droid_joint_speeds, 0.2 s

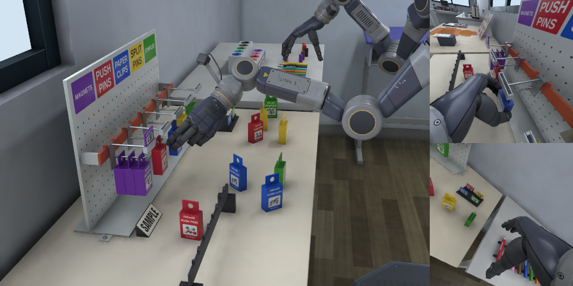R joints 66 46 -50 114 42 -98 10, 462 -324 982, 0 0 -100, 100 0 0, 96, tips 15 -12 123, 21 106 124, 4 106 125, -13 107 122, -28 104 102. L joints -2 48 -5 56 -42 -70 114, 730 286 920, 69 1 -72, 0 -100 -2, 39, tips 15 -16 125, 23 -71 125, 6 -70 126, -10 -42 58, -22 -42 52. Torso joints 569. Base. Camera 385 1330 1388, 21 -89 -40, -98 -22 -3

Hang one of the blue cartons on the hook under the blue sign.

[0.00, 0.00, 0.00, 0.00, 0.00, 0.00, 0.00, 0.00, 0.000, 0.000, 0.000, 0.000, 0.000, 0.000, 0.000, 0.000, 0.000, 0.000, 0.000, 0.000, 0.000, 0.000, 0.000, -0.01, 0.12, 0.00, -0.23, -0.02, 0.08, 0.09, 0.75, 0.000, 0.000, 0.000, 0.000, 0.000, 0.000, 0.000, 0.000, 0.000, 0.000, 0.000, 0.000, 0.000, 0.000, 0.000, 0.000, 0.000, 0.000, 0.00]
